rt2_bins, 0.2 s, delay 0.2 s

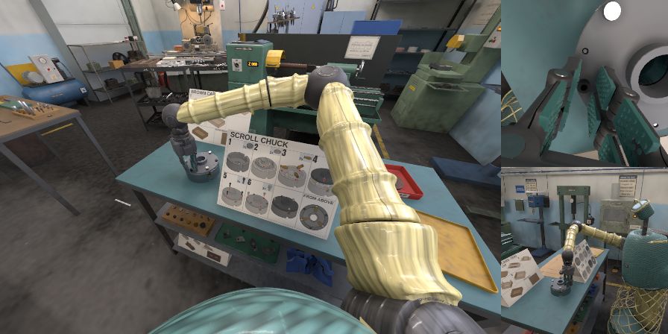R 744 22 84, 1 1 -100, 28 -96 -1, 19. Base. Head -20 40. Camera 130 -30 555, 72 -27 -64, -35 -94 0

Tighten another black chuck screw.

0 128 129 128 128 128 90 255 128 128 128 128 128
